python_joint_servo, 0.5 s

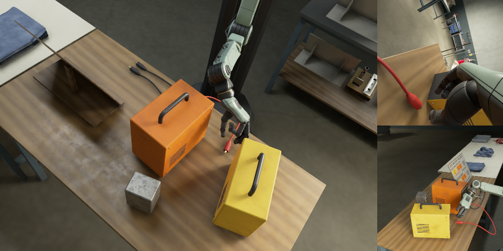R joints 8 6 100 40 -72 -95, 633 52 90, 55 -5 -84, 24 97 9, 38, tips 20 28 149, 31 85 150, 8 85 150, -14 48 80. Torso joints 712. Base. Camera 1332 -81 1118, -56 -3 -83, -23 97 12
arm.servo_j([0.142, 0.105, 1.738, 0.705, -1.250, -1.660])
arm.gripper.move(0.038)
arm.move_thumb(0.020, 0.028, 0.149)
arm.move_index(0.031, 0.085, 0.150)
arm.move_middle(0.008, 0.085, 0.150)
arm.move_ring(-0.014, 0.048, 0.080)
torso.move(0.712)
base.move(0.000, 0.000, 0.000)

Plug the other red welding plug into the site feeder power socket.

arm.servo_j([0.149, 0.110, 1.609, 0.766, -1.220, -1.787])
arm.move_thumb(0.020, 0.028, 0.148)
arm.move_index(0.031, 0.084, 0.150)
base.move(0.000, 0.000, -0.001)
